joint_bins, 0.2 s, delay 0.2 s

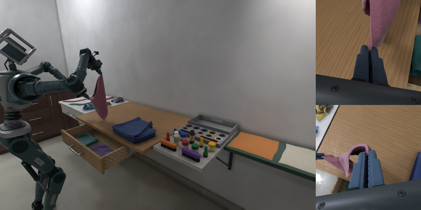R joints 95 57 -56 101 -93 86 13, 532 -247 1277, 61 31 -73, 51 -86 6, 3. L joints 113 27 -134 104 -20 -2 -84, 521 -6 1028, 38 -73 -57, -90 -16 -41, 2. Torso joints 444. Base. Camera -163 -1512 1403, 71 64 -29, 67 -74 -1

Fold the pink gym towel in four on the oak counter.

125 131 129 130 128 125 140 10 135 125 122 132 131 123 129 6 128 128 128 128
